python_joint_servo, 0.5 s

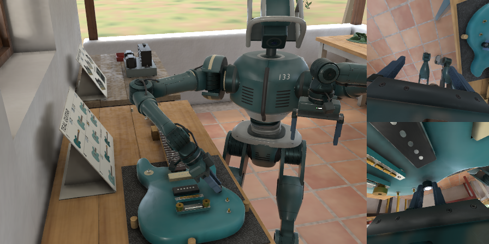R joints 90 44 -102 94 -57 61 -67, 459 -98 71, -15 57 -81, -97 -26 0, 23. L joints 119 47 -95 114 -65 97 -112, 378 176 245, 0 0 -100, 0 -100 0, 110. Torso joints 345. Base. Camera 1404 114 745, -86 -29 -42, -32 95 -2
right.servo_j([1.579, 0.766, -1.774, 1.640, -0.989, 1.058, -1.171])
right.gripper.move(0.023)
left.servo_j([2.081, 0.826, -1.657, 1.991, -1.137, 1.693, -1.963])
left.gripper.move(0.110)
torso.move(0.345)
base.move(0.000, 0.000, 0.000)

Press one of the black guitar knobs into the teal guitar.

right.servo_j([1.545, 0.750, -1.781, 1.623, -1.005, 1.032, -1.183])
right.gripper.move(0.000)
left.servo_j([2.078, 0.824, -1.659, 1.985, -1.138, 1.693, -1.968])
